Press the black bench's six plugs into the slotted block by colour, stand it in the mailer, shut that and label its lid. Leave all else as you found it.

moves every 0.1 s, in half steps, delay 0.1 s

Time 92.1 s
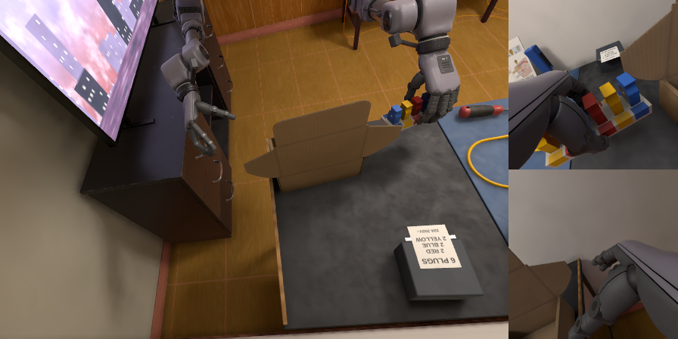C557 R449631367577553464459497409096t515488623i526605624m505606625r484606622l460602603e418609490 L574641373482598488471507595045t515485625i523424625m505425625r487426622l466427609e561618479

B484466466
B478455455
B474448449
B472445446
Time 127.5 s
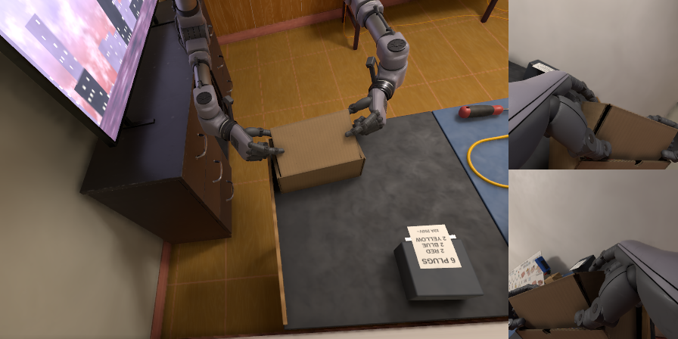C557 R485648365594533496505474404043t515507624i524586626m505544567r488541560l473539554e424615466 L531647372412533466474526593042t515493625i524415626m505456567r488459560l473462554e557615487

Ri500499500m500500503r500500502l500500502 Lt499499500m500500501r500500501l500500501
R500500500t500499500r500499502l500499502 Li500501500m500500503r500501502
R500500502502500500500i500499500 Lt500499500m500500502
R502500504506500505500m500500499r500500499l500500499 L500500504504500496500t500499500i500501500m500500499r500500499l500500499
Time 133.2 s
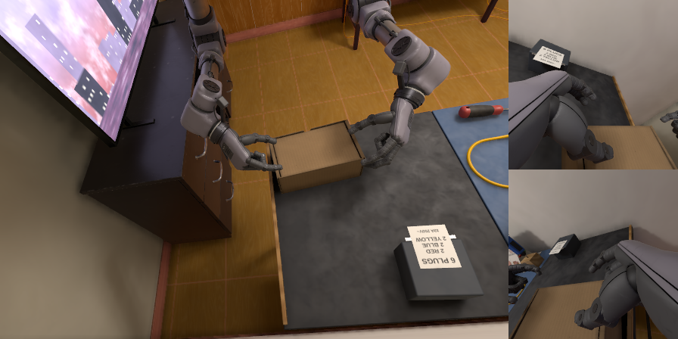C557 R483642352585551515515504401041t515509624i524587626m505544574r489540566l473537559e436616451 L539643348415551487482496598068t515493624i524410625m505410625r489460566l473463559e561617460

R510500498458470504500t500503500i500498500 L537512442465502486500t500489500i499510500m500511500
R512500497456470504500i500497500 L537514442465502486500t500488500i499511500m500511500
R510500496458468504500t500502500 L533516445464502488500t500489500i499511500m500511500
R510500498456468504500t500502500i500497500 L533518445465502488500t500491500i499511500m500511500
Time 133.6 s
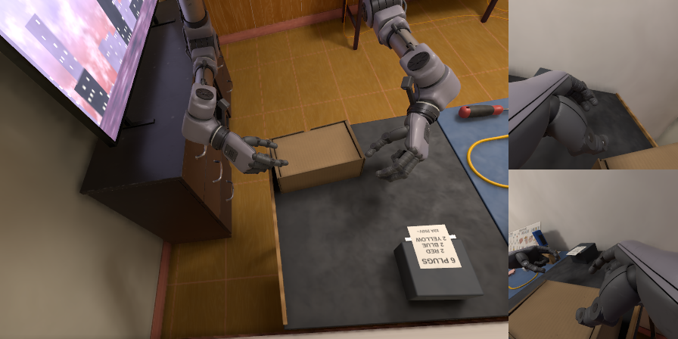C557 R486642351579559516537475410037t515511624i524584626m505544574r489540566l473537559e432616446 L546646336419554475485522596041t515479624i523423625m505424625r489460566l473463559e570617452

R510498498456468504500t500503500i500497500 L535520446465502486500t500501500m500507500
R510500498458468504500i500496500 L534522448465502486500t500495499m500503499r500500499
R510498498458468504500t500502500 L536526448465502486500t500502500i500501500m500501500r500501500
R510500498458468504500t500503500i500496500 L538524450463502486500t500497500i500503500m500503500
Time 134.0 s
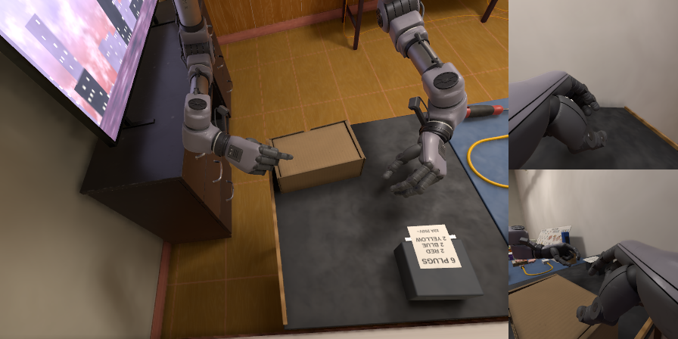C557 R488642351574566514556452433033t515514624i523580626m505544574r489540566l473537559e429617440 L554651324424553463489547588033t515477624i523429625m505429625r489460566l473463559e578616442

R510500500458468504500i500495500 L540526452461502484500t500497500m500502500
R512500499458468504500t499503500i499494500 L542526456461502484500t501484496i499509498m500507498r500499498l500499498
R512500499458468504500t499504500i499494500 L538524462465502486500t500500501i500501500m500501500r500499500l500500501
R510498498458468504500t500504500i500493499 L533522470468502489500t500497500i500502500m500502500l500500501
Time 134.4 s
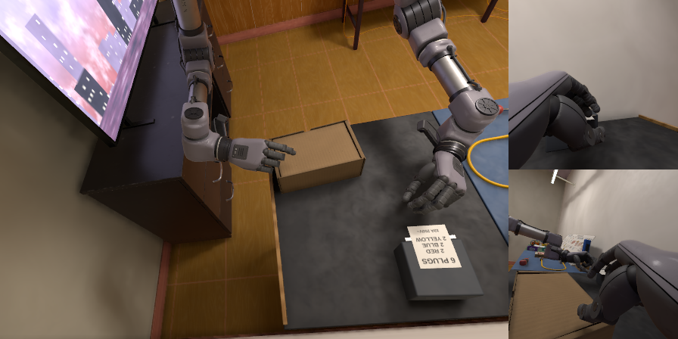C557 R489642351570571510568439460026t515517624i523574626m505544574r489540566l473537559e430618433 L561655316428550451496567574018t516468622i522435624m505434624r489460565l473462558e584613427

R508500500462472502500t500504500i499493500 L525516479476502491500t499507502i500496501m500498501
R506500500470478503500t500504500i499494500 L517510489486500493500m500499501
R506500500480484503500t500504500i499495500 L508506496494500498500
R504500500486490501500t500505500i499493500
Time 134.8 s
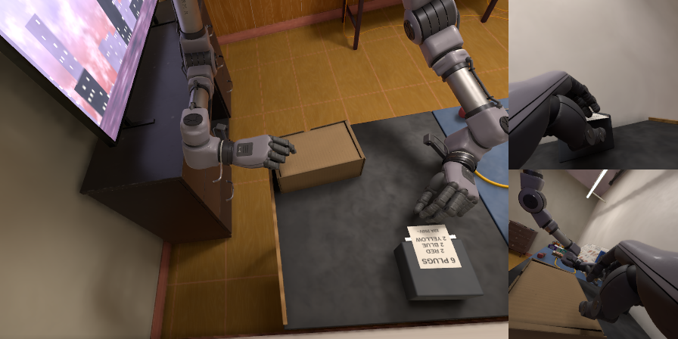C557 R491642351567574504574434488017t515523625i522565626m505544574r489540566l473537559e433618428 L565657312430546446499576565028t515474624i522432625m505432625r489459566l473462560e586610418

Rt500505500i499494500
R500500500498498500500t500505500i499494500
Rt500505500i499494500
R500500500t500505500
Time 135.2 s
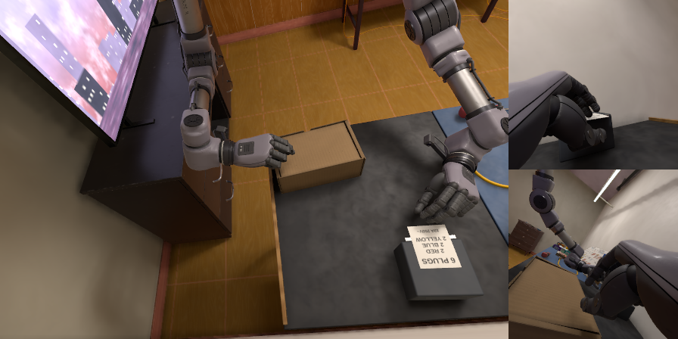C557 R491642350567574504574434491007t515529625i521558626m505544574r489540566l473537559e433618427 L565657312430546446499575566028t515475624i522431625m505432625r489459566l473462560e586610417

Rt500505500
Rt501505500i500500499
Rt517505500i501514502m500500508r500500502
Rt539524490i505549498m500513535r500501518l500499508
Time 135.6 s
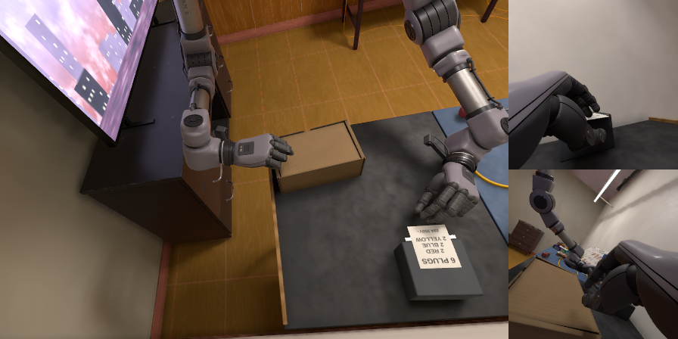C557 R491642350567574504574434490003t519534625i521559626m505544576r489540567l473537559e433618427 L565657312430546446499575566028t515475624i522431625m505432625r489459566l473462560e586610417

Rt547540475i507568486m500559551r498530549l498511533
Rt532553461i507566473m500602523r494582544l490551543
Rt505550459m500590495r491600511l484579520
Rt489533473r493576481l485571493
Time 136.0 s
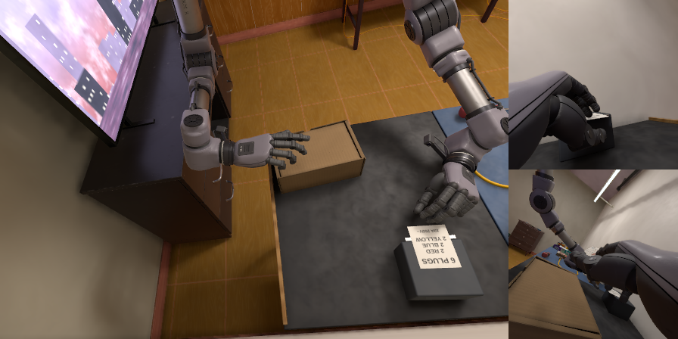C557 R491642350567574504574434490034t569587587i529636605m505635617r483612619l464583605e433618427 L565657312430546446499575566028t515475624i522431625m505432625r489459566l473462560e586610417

Rt488515488i500503497m500512491
Rt497499502i498487511m500493506r499506494l498510492
Rt497485510i495458525m500450519r502477515l502493506
Rt489471513i492427524m500409497r507426517l510455516
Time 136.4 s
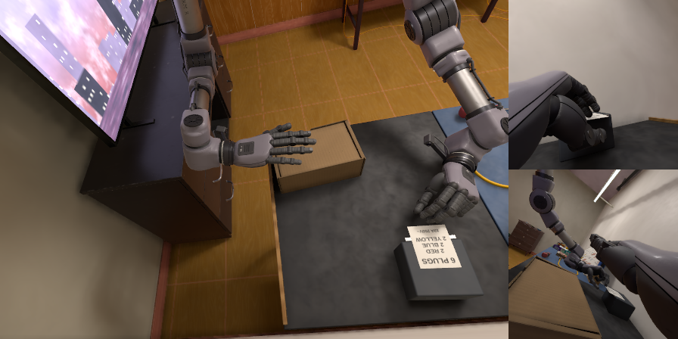C557 R491642350567574504574434490006t557594583i527613621m505615624r482629610l458614593e433618427 L565657312430546446499575566028t515475624i522431625m505432625r489459566l473462560e586610417

Rt476460507i493428511m500413463r508403481l516424493
Rt468459497m500449449r506426453l514432466
Rt475469493l507465458
Rt488485495i499494499
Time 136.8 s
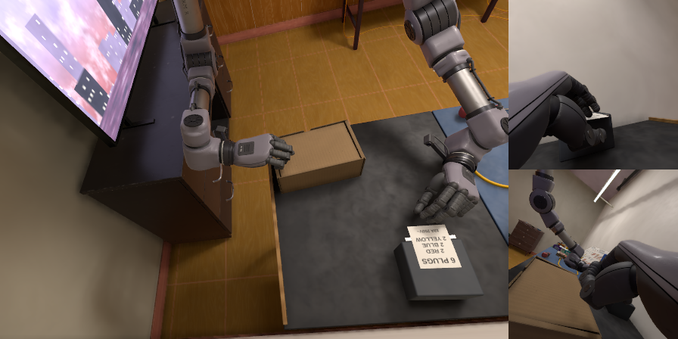C557 R491642350567574504574434490000t527551585i521554626m505544577r489540574l473538569e433618427 L565657312430546446499575566028t515475624i522431625m505432625r489459566l473462560e586610417

Rt495494496i500496499r500499493
Rt497497498i500496499r500500495l500500497
Rt498498499i500496499 L500500496
L500500492
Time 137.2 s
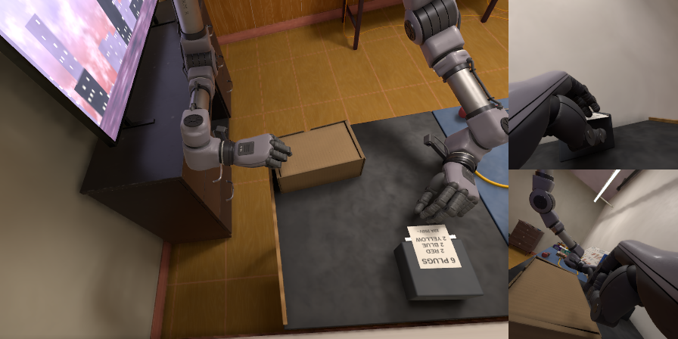C557 R491642350567574504574434490000t521544580i521549625m505543575r489540566l473538560e433618427 L565657312430546446499575566028t515475624i522431625m505432625r489459566l473462560e586610417

L499500484
L499500476
L499500472
L501498472
